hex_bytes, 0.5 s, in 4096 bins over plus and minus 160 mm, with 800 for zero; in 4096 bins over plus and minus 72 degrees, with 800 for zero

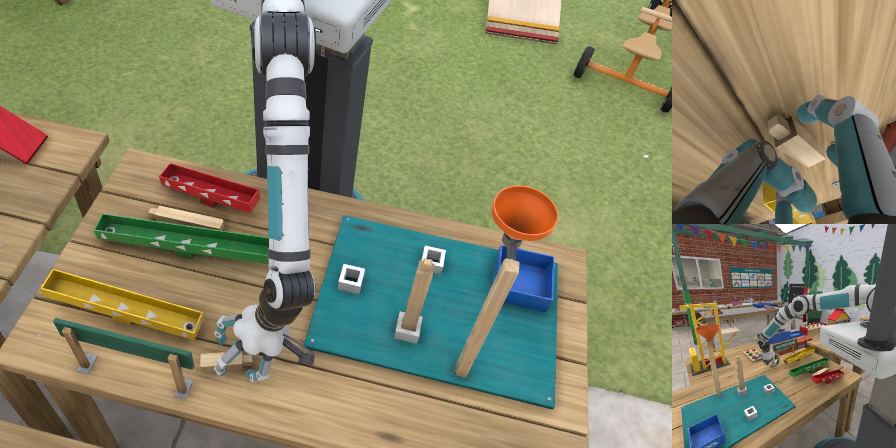R -104 1159 587, -34 94 -4, -94 -34 -10, 76, tips 0 28 100, 32 -11 147, 33 45 146, -33 44 147, -33 -10 147. Base. Camera 1193, 5 78 62, 100 -6 0

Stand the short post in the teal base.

7FE7D487080080080084D800800800800800800800800800800800800800800800800800800
